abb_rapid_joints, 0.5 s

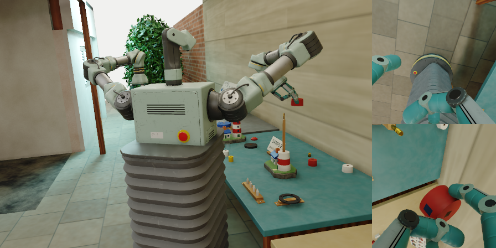R joints 137 45 -131 115 -138 137 -88, 426 -407 384, 0 -65 -76, 0 -76 65, 47, tips 0 27 108, 31 13 150, -31 14 150. L joints 133 56 -121 90 -108 119 -29, 474 402 386, -1 0 -100, 96 -28 -1, 77, tips 0 -27 107, 49 -28 147, -49 -28 146. Torso joints 415. Base. Camera -1028 -459 643, 90 36 -23, 36 -93 -7
T_ROB_R: MoveAbsJ [137.3,45.0,-131.3,115.0,-137.5,136.8,-87.7], vmax, fine, tool0;
T_ROB_R: g_MoveTo 46.9;
T_ROB_R: Set_thumb [0.0,26.9,107.9];
T_ROB_R: Set_index [30.9,12.7,149.7];
T_ROB_R: Set_middle [-31.1,14.3,149.5];
T_ROB_L: MoveAbsJ [133.0,56.3,-120.8,89.5,-108.2,119.4,-28.8], vmax, fine, tool0;
T_ROB_L: g_MoveTo 76.9;
T_ROB_L: Set_thumb [0.0,-26.9,106.5];
T_ROB_L: Set_index [48.7,-27.5,146.7];
T_ROB_L: Set_middle [-49.0,-28.2,146.4];
Set_torso [415.1];
Set_base [0.0,0.0,0.0];

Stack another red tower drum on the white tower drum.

T_ROB_R: MoveAbsJ [127.6,41.0,-123.3,118.7,-140.8,127.1,-87.5], vmax, fine, tool0;
T_ROB_R: g_MoveTo 32.2;
T_ROB_R: Set_thumb [0.0,26.8,108.0];
T_ROB_R: Set_index [18.3,10.6,147.1];
T_ROB_R: Set_middle [-18.0,10.8,146.9];
T_ROB_L: MoveAbsJ [132.9,56.3,-120.7,89.6,-108.2,119.3,-28.7], vmax, fine, tool0;
T_ROB_L: g_MoveTo 76.0;
T_ROB_L: Set_thumb [0.0,-26.0,103.9];
T_ROB_L: Set_index [48.6,-27.5,146.6];
T_ROB_L: Set_middle [-48.8,-28.2,146.3];
